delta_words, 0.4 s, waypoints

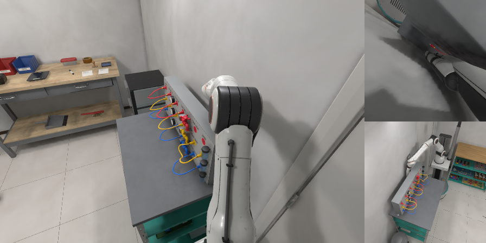R 287 609 736, 80 49 35, -48 87 -11, 42, tips 79 147 106, 38 204 137, 6 218 145, -25 206 139, -57 174 121. Base. Head -23 38. Camera 795, 0 62 78, 100 0 0

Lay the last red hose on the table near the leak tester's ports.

R left 15 down 53 near 7 tipnear 5 ccw 1 tipleft 8t500500500i500499501m500500500r500500500l500500500 B500500500
